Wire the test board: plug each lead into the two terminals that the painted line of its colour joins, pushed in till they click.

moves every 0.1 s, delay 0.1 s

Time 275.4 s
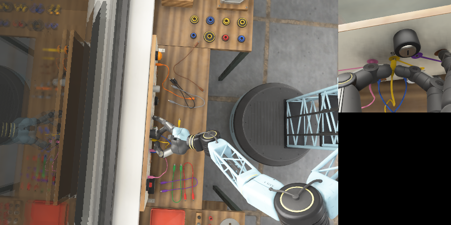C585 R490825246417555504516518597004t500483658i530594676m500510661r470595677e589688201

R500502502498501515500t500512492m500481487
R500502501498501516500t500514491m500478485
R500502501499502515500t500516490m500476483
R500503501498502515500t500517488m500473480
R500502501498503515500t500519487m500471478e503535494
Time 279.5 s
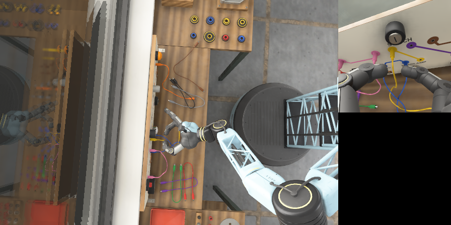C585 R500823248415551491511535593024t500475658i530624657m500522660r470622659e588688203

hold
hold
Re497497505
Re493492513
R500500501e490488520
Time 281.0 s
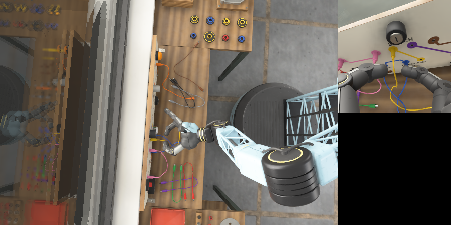C585 R500823247415552491511534593024t500475658i530624657m500522660r470624657e577676227

R537508505504512498500e511502474
R537510508506515497500
R529511511507517497500
R520510512507518496500
R512510512506519496500
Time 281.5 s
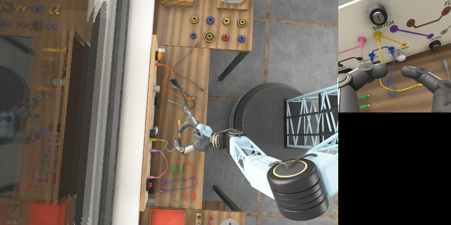C585 R515827252417555513532526591024t500475658i530624657m500522660r470624657e582677217

R506509512506519495500
R503508513506519495500e514509473
R501508513506518495500
R501509511505518494500e507510485
R500508511504518494500e498507500
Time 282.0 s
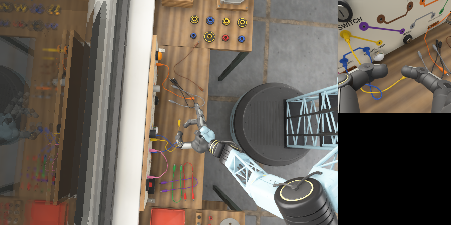C585 R520832259431558544561513578024t500475658i530624657m500522660r470624657e589681205

R500509511504518494500e489505514
R500509512504518494500e485507520
R499511512503517493500
R498512512502517493500
R495515513502518493500
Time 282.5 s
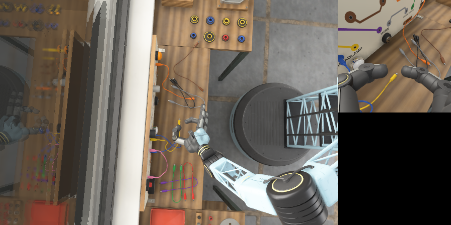C585 R520837265456561566583500556024t500475658i530624657m500522660r470624657e584684211

R492520513502518493500
R492528508501515494500
R493534500500511495500
R497533494500507497500
R501529490
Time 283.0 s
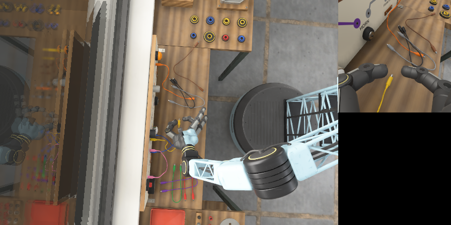C585 R518849270484562577595489530024t500475658i530624657m500522660r470624657e573700226

R502518491
R502507495
hold
hold
hold
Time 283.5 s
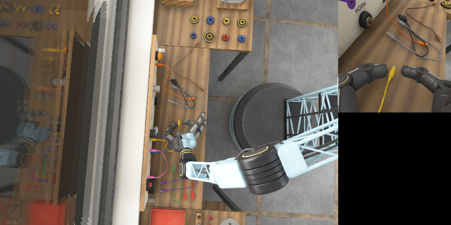C585 R518857267486562577595488527024t500475658i530624657m500522660r470624657e572708226

hold
R500506500
R501513500
R502516500500500501500e501516495
R501514500e502514495
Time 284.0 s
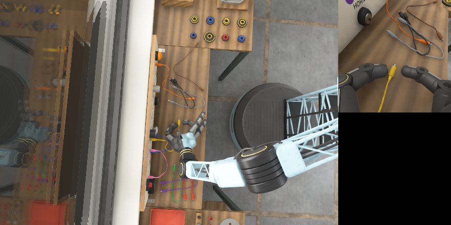C585 R518861267486562577595488527024t500475658i530624657m500522660r470624657e572711226

R501508499
hold
hold
hold
R500506500
R500512500499501499500t500502500m500498500
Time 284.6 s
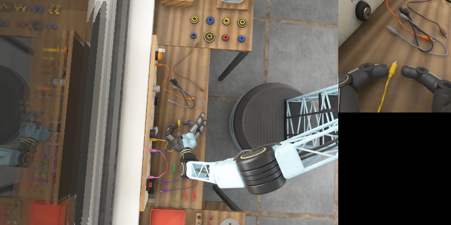C585 R519864267485562577596489527024t500475658i530624657m500522660r470624657e572714225

R500510500t500505500m500495500
R500504500
Rt500504500m500495500
Rt500503500m500495500
Rt500503500m500495500
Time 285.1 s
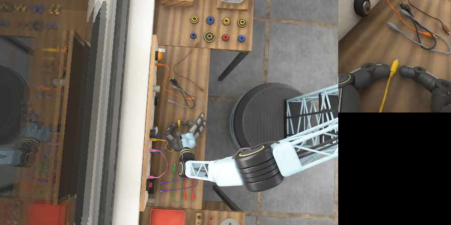C585 R518867266486563577596488527015t500479658i530624657m500518660r470625656e572717226

Rt500503500m500495500
Rt500504500m500495500
Rt500504500m500495500
Rt500499500m500499499
Rt500505497i500497503m500489493r500496504
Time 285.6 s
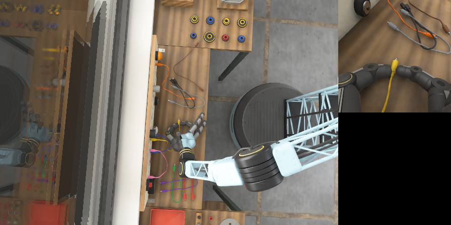C585 R518867266487563576596488527006t500483658i530624657m500512661r470625656e572717226

Rt500512492i500493506m500478484r500493506
R501501501t500517489i500493506m500472479
R501494501i500492506r500492507
R500485501t500519488i500492506m500471479
R500481501i500492506r500492506
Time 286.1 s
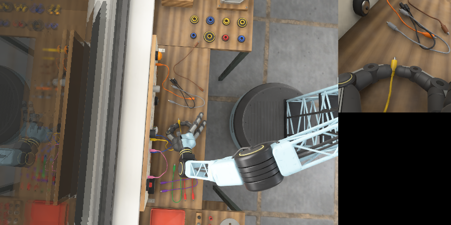C585 R519866266487563576596487527005t500483658i530617663m500511660r470622660e572716226

R500482500t500516490i500492505m500475483r500492506
R500490500t500512493i500492505m500480487r500492506
Rt500509495i500492505m500484490r500492505
Rt500508495i500492505m500485491r500492505
Ri500492504r500496503
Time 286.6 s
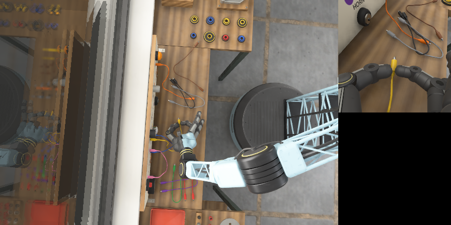C585 R519859266486563576596488527004t500483658i530605671m500511661r470610669e572710226

R502498499i500495502r500495503
R510490493
R520481487i500496501r500499500
R528472481r500499500e512468479
R530470479500499501500t500510494m500482489r500499500e515466476
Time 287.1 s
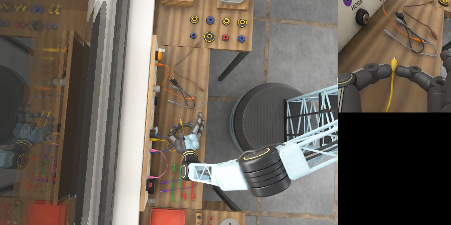C585 R523855264486563576596488527004t500483658i530597675m500511661r470602674e573704224

R519474483500494502500t500512493m500480486r500497502e515469479
R505482491499488503500t500514492m500477484r500496502e515473481
R493491499497484503500e513484482
R485497503497483503500t500510494i500497502m500483489r500497501
R483500505497483504500i500498501r500498501
